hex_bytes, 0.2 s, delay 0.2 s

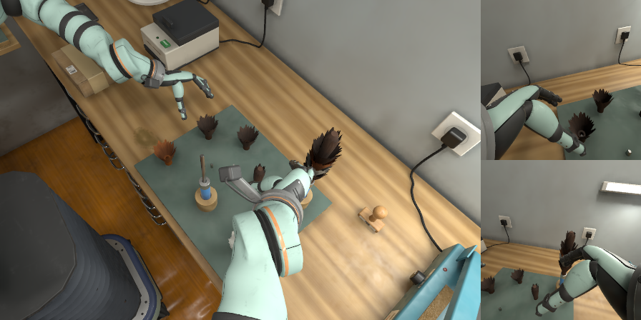R 79 483 243, -28 79 55, 89 1 45, 79, tips 13 -7 104, 17 84 106, 3 86 105. L -74 636 514, 44 82 -37, -64 0 -77, 79, tips 13 7 104, 18 -84 106, 3 -85 105. Base. Camera 764, 5 87 49, 100 -5 0

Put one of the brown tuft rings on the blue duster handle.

7FB7FF8018008008000398008008008008008008008008008037FE9398008008002F98037EA804800800800801822800800800800
